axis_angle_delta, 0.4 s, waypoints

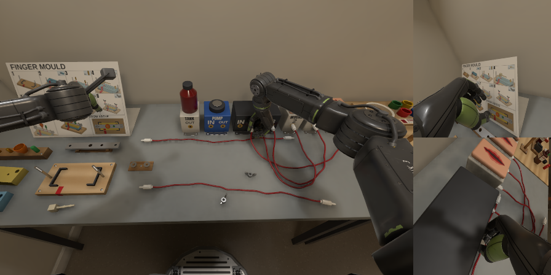R 588 -190 44, 5 44 -90, -13 -89 -44, 6, tips 11 39 123, 21 60 126, 2 59 126, -13 57 123, -28 55 109. L 532 365 221, 46 8 -88, -56 -75 -36, 25, tips 15 -27 124, 21 -66 125, 4 -67 125, -12 -67 121, -27 -69 109. Base. Head 0 50. Camera 94 1 575, 65 0 -76, 0 -100 0

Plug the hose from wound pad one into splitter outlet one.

right position: 1.4 0.4 0.4; rotation: 0.17 -0.08 -0.98 3.1; gripper: 0.0; thumb: 1.1 4.1 -2.5; index: -0.2 -2.5 -1.2; middle: 0.2 -1.4 -0.7; ring: 0.2 -0.9 -0.4; little: 0.0 0.0 0.0
left position: 0.1 0.0 0.0; rotation: -0.71 0.70 -0.01 0.6; gripper: 2.5; thumb: 0.0 0.1 0.0; index: 0.0 0.1 0.1; middle: 0.0 0.0 0.0; ring: 0.0 0.0 0.0; little: 0.0 0.0 0.0
base: 0.0 0.0 0.0
head: 0.1 -0.3
